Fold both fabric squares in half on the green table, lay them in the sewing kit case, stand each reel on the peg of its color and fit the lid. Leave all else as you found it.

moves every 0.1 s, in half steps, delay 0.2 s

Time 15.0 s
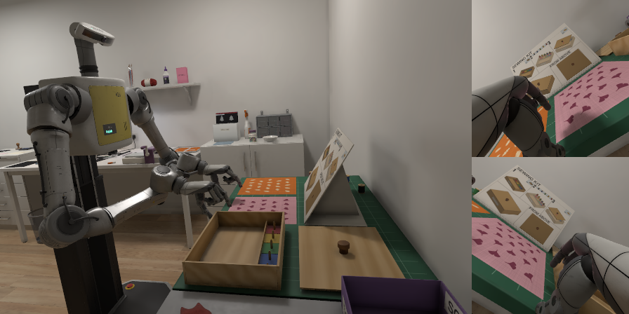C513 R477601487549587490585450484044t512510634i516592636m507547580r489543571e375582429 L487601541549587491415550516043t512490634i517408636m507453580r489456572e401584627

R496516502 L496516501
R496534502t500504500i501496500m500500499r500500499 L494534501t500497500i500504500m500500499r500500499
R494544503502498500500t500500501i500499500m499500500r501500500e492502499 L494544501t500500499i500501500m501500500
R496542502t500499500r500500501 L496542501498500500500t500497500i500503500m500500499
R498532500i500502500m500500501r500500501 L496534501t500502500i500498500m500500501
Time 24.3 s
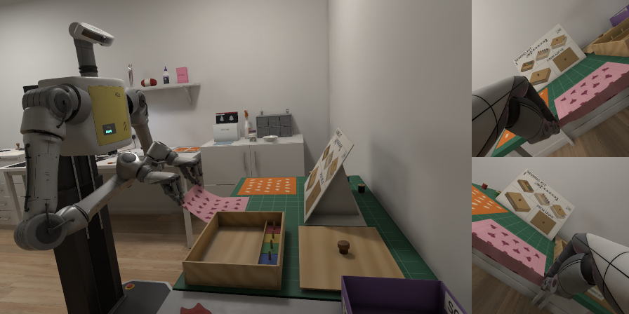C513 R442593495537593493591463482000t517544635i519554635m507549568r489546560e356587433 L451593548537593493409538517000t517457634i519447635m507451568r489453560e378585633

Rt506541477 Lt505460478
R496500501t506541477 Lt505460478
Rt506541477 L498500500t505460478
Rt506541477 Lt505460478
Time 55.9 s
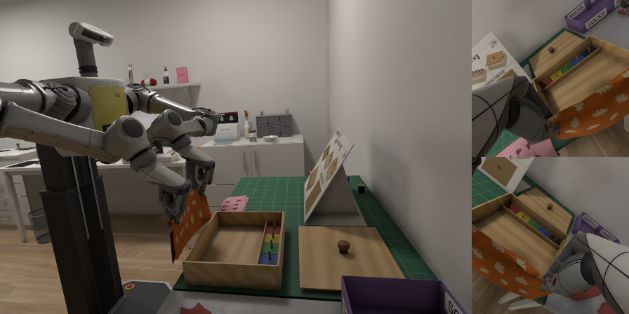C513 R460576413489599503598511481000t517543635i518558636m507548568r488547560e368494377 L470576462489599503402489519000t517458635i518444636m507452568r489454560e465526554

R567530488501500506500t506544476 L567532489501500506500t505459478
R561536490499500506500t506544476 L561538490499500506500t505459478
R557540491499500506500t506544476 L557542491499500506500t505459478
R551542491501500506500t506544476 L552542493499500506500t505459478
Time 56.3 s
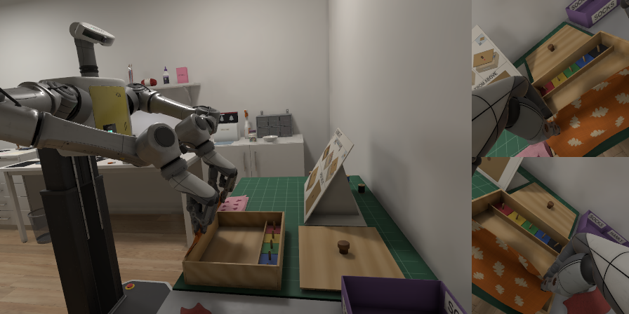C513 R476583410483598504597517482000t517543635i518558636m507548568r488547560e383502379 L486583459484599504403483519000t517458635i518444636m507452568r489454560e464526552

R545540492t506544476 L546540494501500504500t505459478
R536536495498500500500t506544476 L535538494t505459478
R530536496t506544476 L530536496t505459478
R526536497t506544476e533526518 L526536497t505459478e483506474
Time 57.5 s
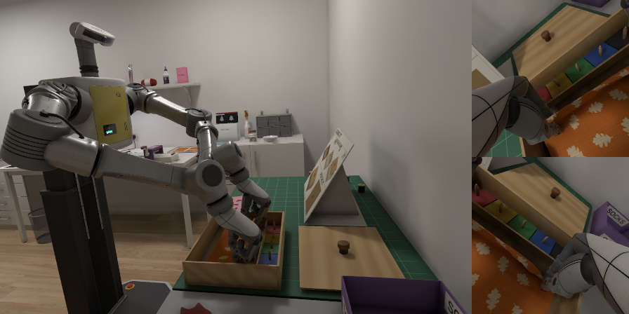C513 R495604406479598504596521482000t517543635i518558636m507548568r488547560e400517388 L505603456480598505404479519000t517458635i518444636m507452568r489454560e458527540

Rt506544476 Lt505459478i508541475
Rt505537481i507463479m500500502r501499502 L496498502t504465482i506534480m500500502r500500501
R498496502t501516492i502484492m500499506r501497506 Lt501485493i502513493m500501506r500501505e497494490
Rt499494498i499506498m500498509r500499507 Lt499504499i498490500m500501509r500503508
Rt498489499i498515500m500499507r500498509 Lt499510500i498487500r500501506
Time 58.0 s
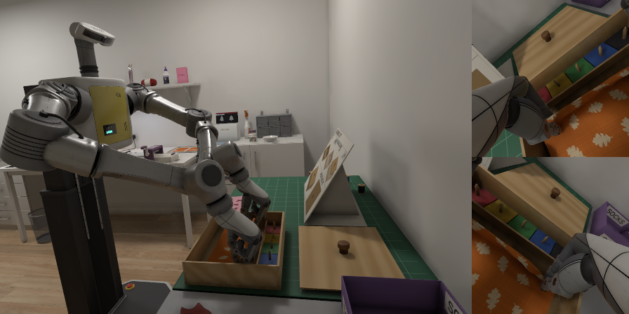C513 R495604406479598504596521482000t517543635i518557636m507548570r489545563e400517388 L505603456480598505404479519000t517458634i518443636m507452570r489454562e458527540

Rt498487500i499513500 Lt498512501i498486500m500500502r500501506
Rt499492501i499508501m500500502 Lt499508501i499493500m500500502
Rt500498500i500501500m500500502 Lt500502500m500500502r500501503
Ri500499500m500500503 Li500501500
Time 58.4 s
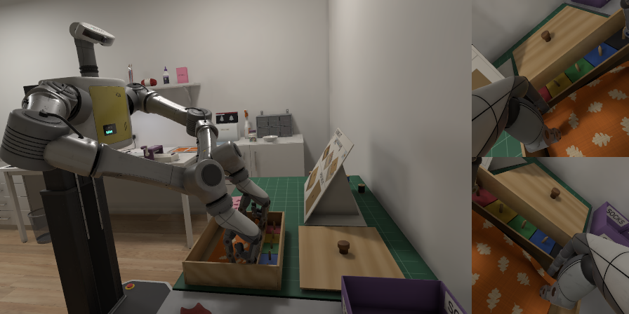C513 R495604406479598504596521482011t515531634i517570635m507547577r489543571e400516388 L505603456480598505404479519011t515468634i516430635m507453577r489456570e459526540

Lm500500502
Le497492490
L498496502
R498496502 L498494502e499486490
R496480502500500498500 L495478505498500498500e510480501
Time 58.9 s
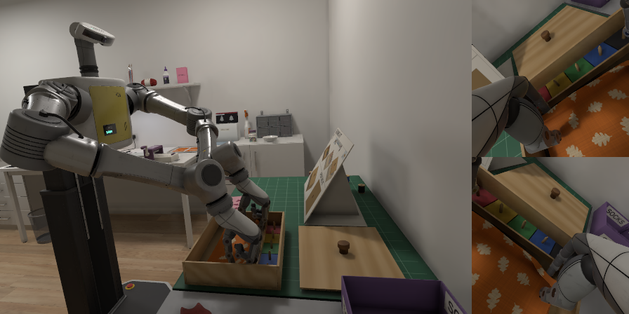C513 R495604406479598504596521482010t515532634i517570635m507547580r489543571e400516388 L505603455480598505404479519010t515468634i517431635m507453580r489457571e459525540

R492456503499500494500 L493456505497498494500
R490438503499500490500 L491438505499500490500
R491430505498500488500 L489432505499500490500
R487432512498500488500 L487432512499500490500
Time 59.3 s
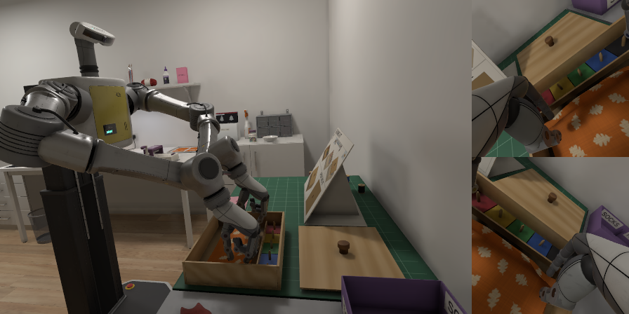C513 R494596406483599503597517482010t515532634i517570635m507547580r489543571e396513385 L504596456484599504403483518010t515468634i517431635m507453580r489457571e463519544

R485438522497500490500t500499500i500501500 L485438522499500490500t500501500i500498500e524464529
R479456545497500488500t499495500i499505500 L480458547497500488500t499505500i499495500
R473480574498500486500t499492500i500508500 L473480572496500484500t499508500i500492500
R468498595498500484500t498490500i499510500 L468500595498500484500t499510500i500490500
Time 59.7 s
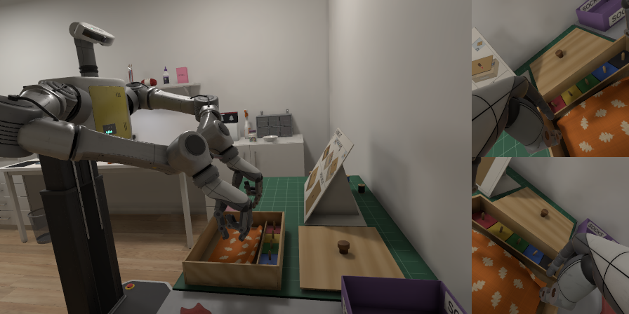C513 R492584411492600501598508481013t515530634i517571635m507547580r489543571e390508382 L501583460493600502402492518013t515470634i517429635m507453580r489457571e469512553

R465508605498500484500t499491500i500509500e499542506 L465508605498500486500t499509500i500490500e522510594
R461514608498500484500t499494500i500506500e505550511 L461514610498500486500t499506500e516512595
R461516610498500486500 L461516610498500486500e512510593
R463516609496500486500 L463518607498500488500e506516592
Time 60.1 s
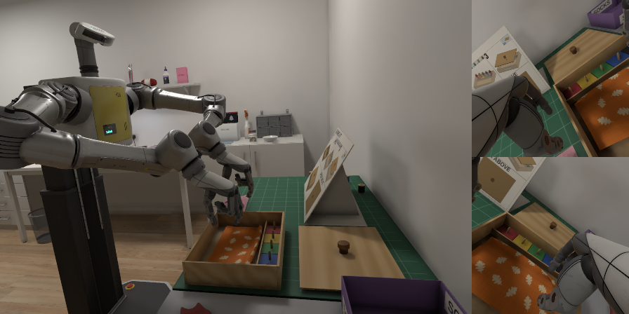C513 R485585432504600499598496481029t513519634i516583636m507547580r489543571e389516383 L495584481505600499402505518030t513481634i516417635m507453580r489457571e474513573

R463514609496500484500 L463516609498500488500e501514591
R463514609498500484500 L463516609498500486500e497514585
R463514609498500486500 L461516610498500486500e491518588
R463516609496498486500 L461518610500500486500e485522589
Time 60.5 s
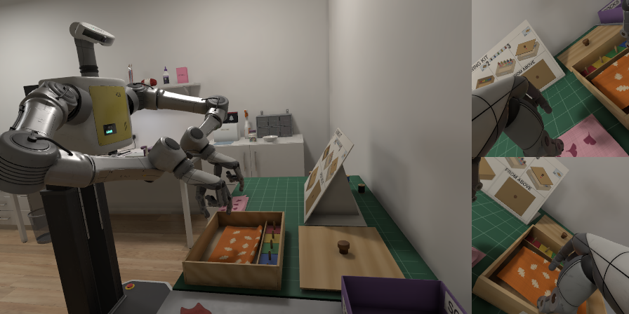C513 R478588454516599497597484481031t513518634i516584636m507547580r489543571e392531389 L488587503516599497403516518031t513482634i516416635m507453580r489457571e474516593

R463516609496498486500 L463518609500500486500e481520587
R463514609496500484500 L463518609498500486500e475520588
R463514607498500484500 L463518607498500486500e473514590
R467512591498500488500 L467516593498500488500e473512574
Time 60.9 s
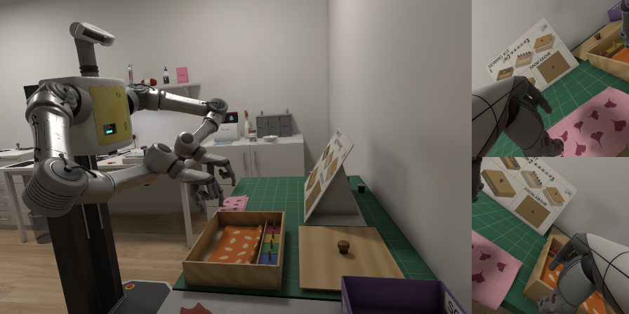C513 R471591477526596495595473482031t513518634i516584636m507547580r489543571e399549402 L480590526526596495405527518031t513482634i516416635m507453580r489457571e470520612

R475510570497500492500 L475512574499500490500e475508560
R487506540499500494500 L483508544501500494500e484506534
R494502515 Le495500511
hold
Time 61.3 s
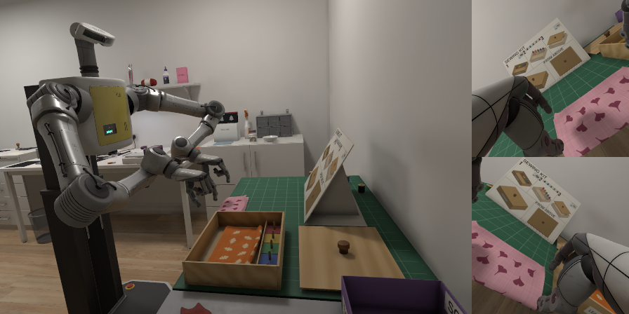C513 R466593492533594494592466482031t513518634i516584636m507547580r489543571e403560415 L475592541534594493408534518031t513482634i516416635m507453580r489457571e465522625

hold
hold
hold
hold
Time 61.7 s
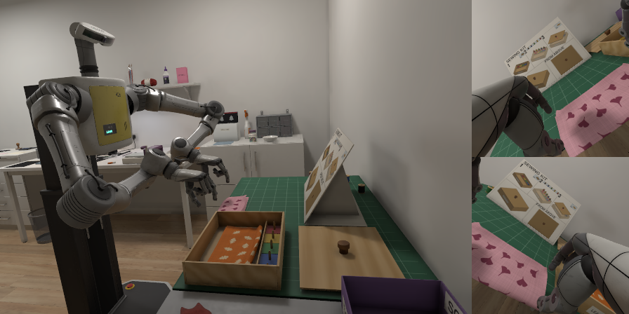C513 R466593492534594494592466482031t513518634i516584636m507547580r489543571e403560415 L475593541534594494408534518031t513482634i516416635m507453580r489457571e465522625

R500498498
hold
hold
hold
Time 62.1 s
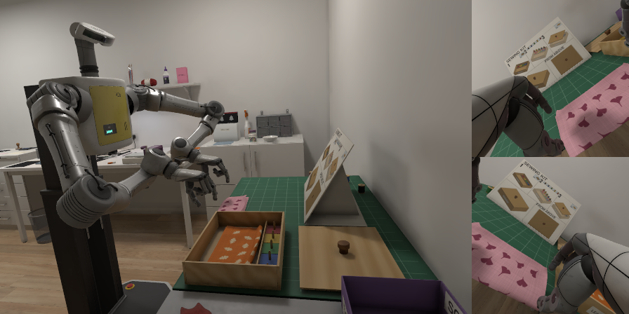C513 R466593492533594494592466482031t513518634i516584636m507547580r489543571e403560415 L475593541534594494408534518031t513482634i516416635m507453580r489457571e465522625

R496516501497500490500t500498500i500502500 L496516501497500490500t500502500i500498500
R492534501495500478500t500497500i500503500 L492534501495500478500t500503500i500497500
R488550500492500471500 L488550500494500470500i500498500
R486556500492500465500e469528510 L488558498492500465500e460598489
R486560500493500463500e473526513 L488562498491500461500e441610499
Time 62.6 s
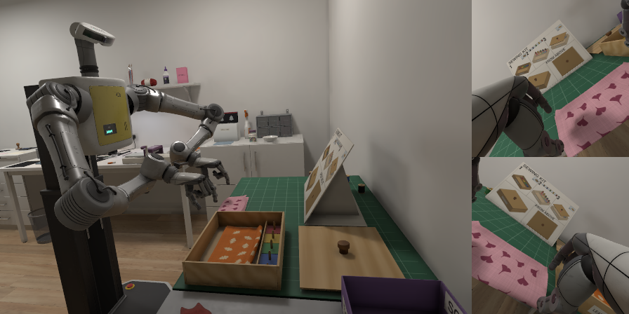C513 R465598492543590492588456483034t513516634i516586636m507547580r489543571e398564416 L475597541543590492412544517034t513484634i516414635m507453580r489457571e463532623

R490558499494498465500 L490558499491500463500e436604502
R500544498494498470500 L498546498494500470500e452572500
R508530497496500480500t500501500 L508532497496500480500t500499500e471542496
R523518493499500490500i500499500 L524518495497500490500i500501500
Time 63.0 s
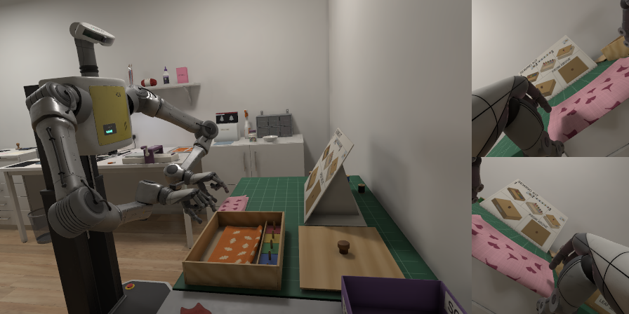C513 R464609492565575487574434486035t513515634i516586636m507547580r489543571e394569419 L474609541565575488426566514035t513484634i516414635m507453580r489457571e451552622

R533510492 L533510494
R537502491 L537502493
R533498494i500498500 L533498492i500501500
R518492498i500499500 L518492496i500501500
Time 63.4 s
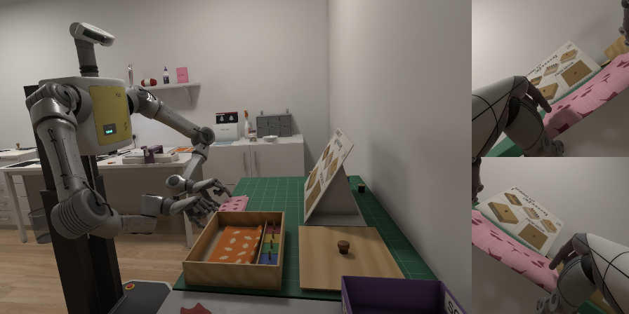C513 R470613490570571487569429487034t513516634i516586636m507547580r489543571e395569420 L480613539570571487431571513034t513484634i516415635m507453580r489457571e451553621

R502486500t500508499i500491499m500500498r500500499 L502486500t500492499i500509499m500500499r500500499
R494482501t500501500i500499500m500501500r500500499 L494482501t500499500i500501500m500500501r500499500
R494482501t500502500i500497500r500500501 L494482501t500498500i500502500m500500501r500500501e508490499
R494484501t501502500i500497500m500500501r500500501 L494484503t500498500i500503500r500500501
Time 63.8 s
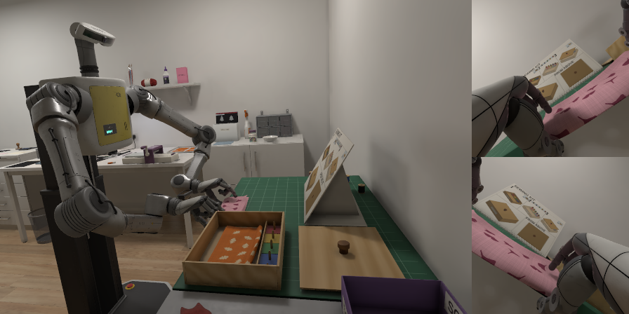C513 R474611490569571487570429487027t514520634i516580635m507547579r489543571e396568420 L483611539569571487430571513028t514480634i516420635m507453579r489457571e451552622

R496484501e507492495 L494484501i500504500
R494484501t501504500i500495500 L494484501t501496500i500504500
R494482501t501503500i500496500 L494482501t501496500i500504500
R494484501t501503500i500496500 L494484501i500504500
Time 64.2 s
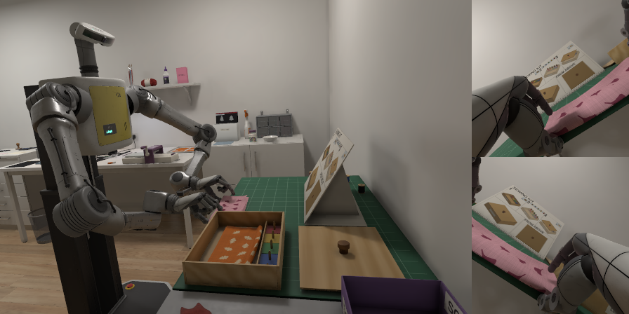C513 R473608490569571487570429487024t514522634i517578635m507547580r489543572e397567419 L482608539569571487430571513025t514478634i516422635m507453581r489457572e452550622

R496486501t501503500i500496500 L496486501t501497500i500504500
R498490500t500503500i499496500 L498490500t501497500i500504500
R500494500t500503500i499496500 L500494500t501497500i500504500
R502496500500500502500t501503500i500495500 L502496500500500502500t501497500i500504500
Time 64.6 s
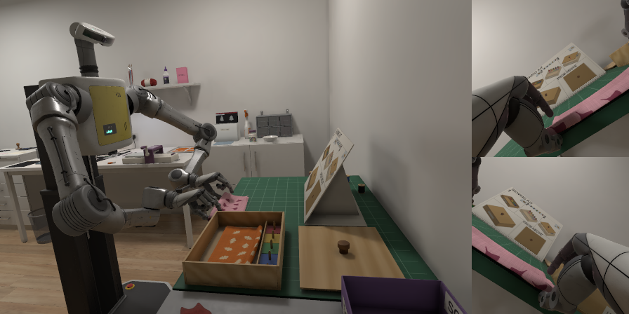C513 R472605490569571487570429487018t515526634i517573635m507547580r489543572e397567418 L481605539569571487430571513018t515474634i517426635m507453581r489457572e453549623

R502498500501500504500t500503500i500495500 L502498500t501497500i500504500
R502500500501500504500t501503500i501495500 L502500500502500504500t501497500i500504500
R500500500501500504500t501503500i501495500 L500500500502500504500t501497500i500504500
R500498500501500504500t501503500i501495500 L500498500501500504500t500497500i500504500
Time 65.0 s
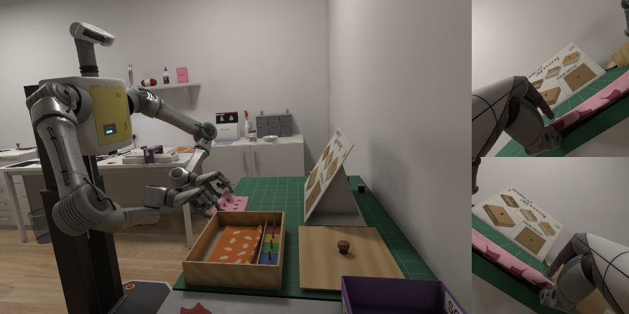C513 R473605490568572487571431487012t515529634i516567636m507547580r489543572e397566418 L482605539568572487429570513012t515470634i517431635m507453581r489457572e453548623

R500498500501500504500t500503501i500495500 L500498500501500504500t500497500i500504500
R498498500501500504500t500503501i500495500 L500496500501500506500t500497500i500504500
R498496500501500506500t500504500i500495500 L498496500501500506500t500497500i500505500
Rt501506500i501494500 L498494500501500504500t501497500i501505500
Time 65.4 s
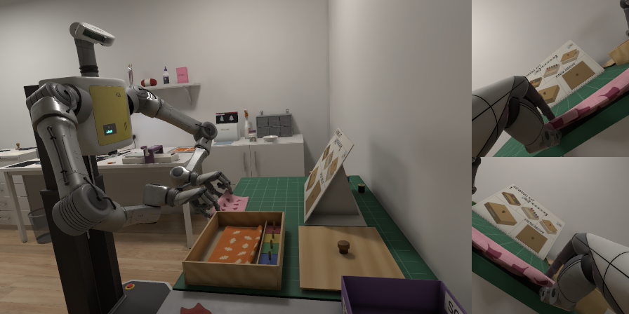C513 R473605490566574487573433486005t516533634i517561636m507547580r489543572e397566418 L482605539566574488427567514006t516467634i517436635m507453581r489457572e453548624

R496492501501500506500t501506500i501494499 L496492501501500504500t501497500i501505500
R494476501503500510500t501505500i501494499e509486491 L494476501501500510500t501497501i501505500e513476504
R494460501504500516500t501506500e515480488 L492460501504500516500t500497501i500505500
R494454501502500518500t501506500e515480488 L492454501504500518500t501496500i501505499
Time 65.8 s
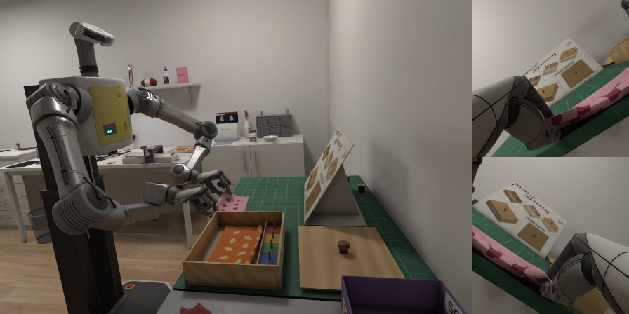C513 R472604490562577488576437486000t517539635i518555635m507547580r489543572e398565417 L482604539563577488424564514000t516463634i518442636m507453581r489457572e455545625

R492458501502500518500t501506498i501495498e513484490 L494458501504500518500t501494500i501505499
R494472501t503522492i504479491m500500498r500500498e509490495 L496472501t501494500
Rt505536483i507466481m500500496r500500497 L496488501501500504500t501493500
Rt506544477i509460474r500500497 Lt501493499i500502500
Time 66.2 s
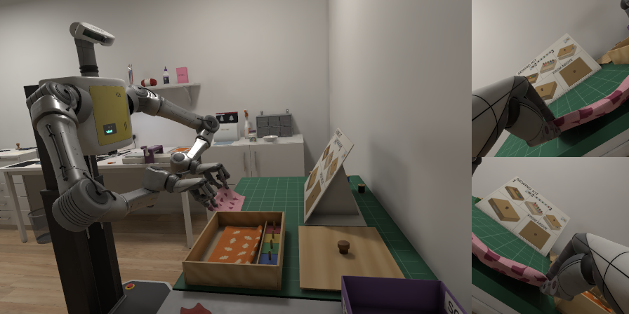C513 R471596490552585490583447485000t516538636i518554635m507547580r489543572e401561414 L481595539553584490417554516000t517460635i518445636m507453581r489457572e457538628

Rt506544477m500500497r500500497 Lt503479492i503519492m500500498r500500498
Rt506544477m500500497r500500497 Lt504465483i506534482m500500496r500500497
Rt506543477m500500497r500500497 Lt506454476i509541474r500500497
Rt506543477m500500497r500500497 L500500498t507453476i509541474m500500497r500500497
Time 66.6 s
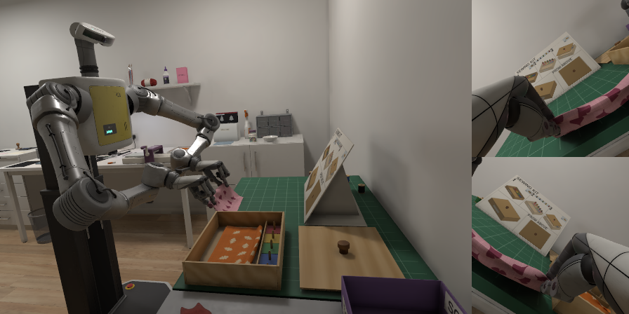C513 R471595490552585490583447485000t517540635i518554635m507547576r489544568e401561414 L480595539552585490417553516000t517460636i518445635m507453579r489457571e457538628

Rt506543477m500500497r500501497 Lt507454476m500500497r500500497
Rt506543477m500500497r500501497 Lt506455476m500500497r500500497
Rt506543477m500500497r500501497 Lt506455476m500500497r500500497
Rt506543477m500501497r500501498 Lt506455476m500500497r500499497
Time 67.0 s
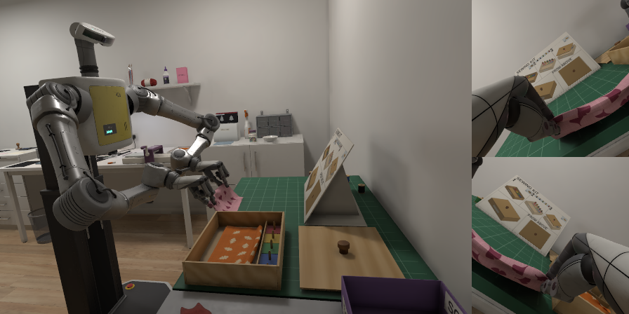C513 R471595490552585490583447485000t517540635i518554635m507547572r489544564e401561415 L480595539552585490417553516000t517458636i518444636m507453575r489456567e457538627

Rt506543477 Lt506455476m500500497r500499497
R498490500503500506500t506543477r500502499 L498492500501500504500t506455476m500500497r500499497
R496476499504500514500t506543477m500501499 L496478499504500514500t506455476m500500497
R496462497505500524500t506543477 L496462499505500524500t506455476m500499497r500499498
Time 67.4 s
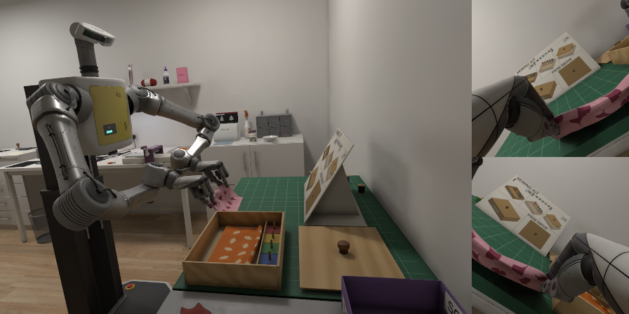C513 R471595490552585490584447485000t517540635i518554635m507548568r489545561e401561414 L480595539552585490416553516000t517458636i518444636m507453571r489455563e457538628

R496452497506502530500t506543477e527472493 L494450497506500530500t506455476
R494444497506502533500t506543477e535466494 L494444497506500533500t506455476r500498499
R494442497506500535500t506543477e538464495 L494442497506500535500t506455476
R491444493507500537500t506543477e533464492 L491444491506500535500t506455476
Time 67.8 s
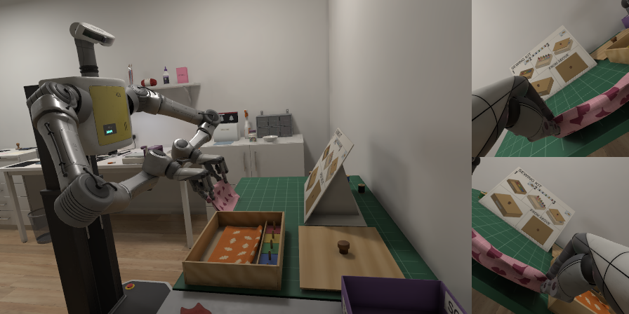C513 R470587490536593493591464482000t517540635i518554635m507549568r489547560e406556413 L479587539536593493408536517000t517458636i518444636m507452568r489454560e461528630

R490448485507500537500t506543477e529458488 L490448485508500535500t506455476
R487456463506500531500t506543477e508454469 L487456463508500531500t506455475
R482468434505500522500t506543477e475452443 L482466434505500524500t506455475e537468429
R479482410504500514500t506543477 L476480408504500514500t506455475e540488400
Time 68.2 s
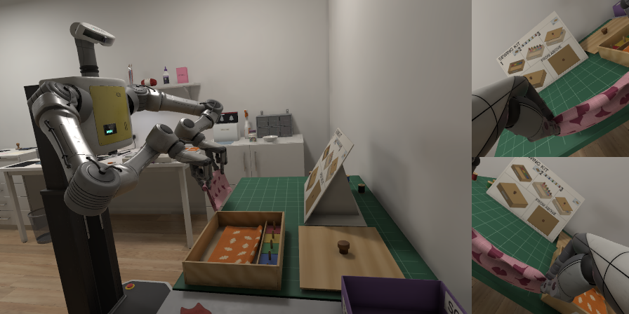C513 R467576487510600498598490481000t517540635i518554635m507549567r489547560e410547409 L477577537510599498402511518000t517458636i518444636m507452568r489453560e466516626

R477492396501500510500t506543477 L477490396503500508500t506455476
R477498394501500506500t506543477 L476498392501500506500t506455475
R477500394501500504500t506543477 L479498394501500506500t506455475e514516385
R479498396501500504500t506543477 L479498396501500504500t506455475e508508386
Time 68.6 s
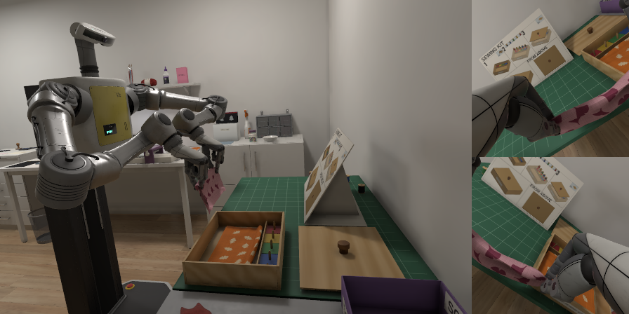C513 R463573468499600500598501481000t517540635i518554635m507549567r489547560e395537392 L472573517500600500402500519000t517458636i518444636m507452568r489453560e473516604

R479498396501500504500t506543477 L477498396501500504500t506455475e502504389
R479498396501502506500t506543477 L477500398501500504500t506455475e495506394
R479498396t506543477 L479498398499500504500t506455475e489504399
R479496396500500504500t506543477 L479496396499500504500t506455475e483502399
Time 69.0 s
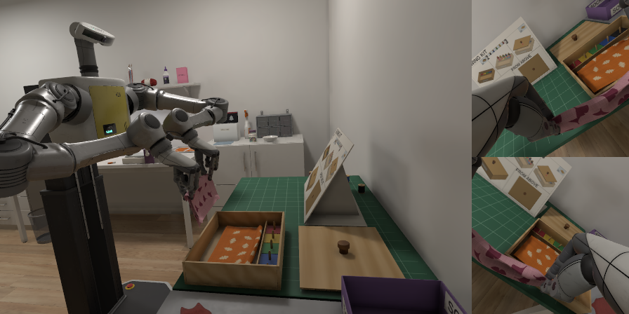C513 R458574445496600501598504481000t517540635i518555635m507549567r489547560e375521380 L468574494496600502402496519000t517458636i518444636m507452568r489453560e474518579

R477498398501500504500t506543477 L479498398499500504500t506455476e478502402
R481496410501500504500t506543477 L481498410t506455476e475500414
R485498429501500504500t506543477 L485498431498500502500t506455475
R491496457t506543477 L493496459t506455475
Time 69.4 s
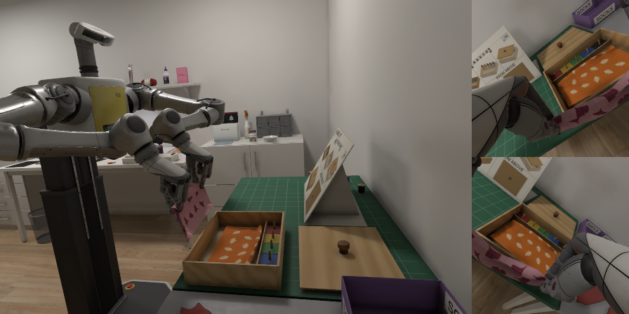C513 R454574423493600502598507481000t517540635i518555635m507549567r489547560e359504376 L463574471493600502402492518000t517458636i518444636m507452568r489453560e470517558

R496498484t506543477 L498498484t506455475
R498498500t506543477 Lt506455475
Rt506543477 Lt506455475
Rt506543477 Lt506455475
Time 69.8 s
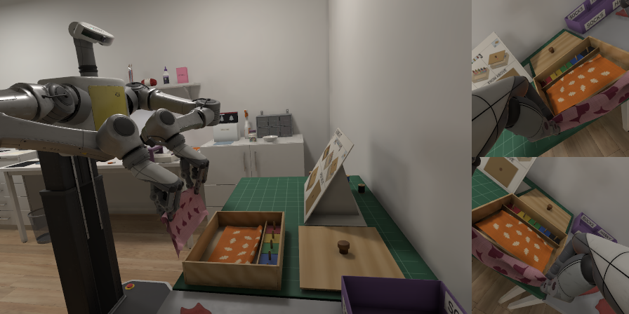C513 R453574414491600502598509481000t517540635i518555635m507549567r489547560e356499376 L462574463492600502402492518000t517458636i518444636m507452568r489453560e468518553

Rt506543477 Lt506455476
Rt506543477 Lt506455476
Rt506543477 L499498504t506455475
R497498504t506543477 Lt506455475
Rt506543477 Lt506455475
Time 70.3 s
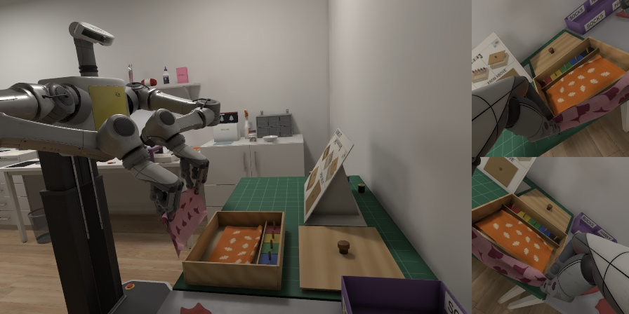C513 R452574414491600502598509481000t517540635i518555635m507549567r489547560e356499376 L462574463492600502402492518000t517458636i518444636m507452568r489453560e468518553

Rt506543477 Lt506455475
Rt506543477 Lt506455475
Rt506543477 Lt506455476
Rt506543477 Lt506455476
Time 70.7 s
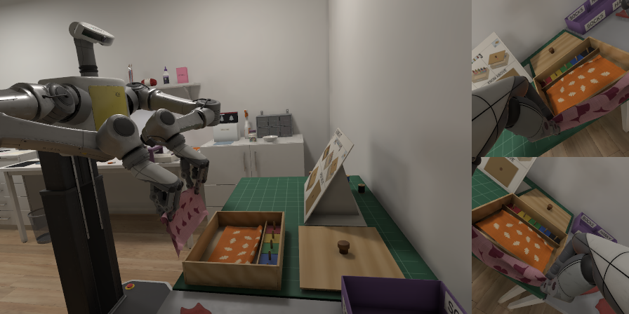C513 R452574414491600502598509481000t517540635i518555635m507549567r489547560e356499376 L462574464492600501402492518000t517458636i518444636m507452568r489453560e468518553

R504498501t506543477 L502498502t506455475
R526504497500500502500t506543477 L524504497500500502500t506455475
R549512492501500504500t506543477 L549512492501502506500t506455475
R569518489501500506500t506543477 L569518489501502506500t506455476
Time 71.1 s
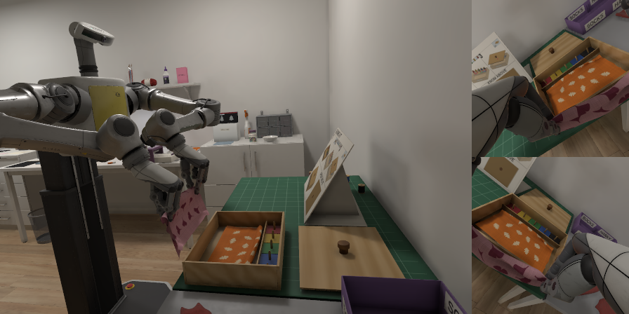C513 R453574414491600502598509481000t517540635i518555635m507549567r489547560e358501376 L463574463492600501402492519000t517458636i518444636m507452568r489453560e468518554

R577520488501500506500t506543477 L577520488501500506500t506455476e500498498
R575524489501500506500t506542477i509459473 L575524489501500506500t506455475e497500492
R571526487501500506500t506542477 L571528489501500506500t506455475e495502489
R563530488499500506500t506542477 L565532490499500506500t506455475
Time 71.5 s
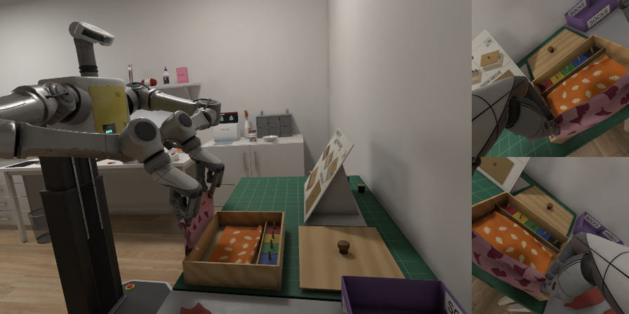C513 R468578412486599503597514481000t517540635i518555635m507549567r489547560e372511378 L477578460487599503403486519000t517458636i518444636m507452568r489453560e468518553

R559532490499500506500t506542477 L559534490499500506500t506455476
R555536491501500506500t506542478 L553536491501500506500t506455476
R547536492501500504500t506542478 L547536492501500504500t506455475
R537536493t506542478 L535534494498500502500t506455475
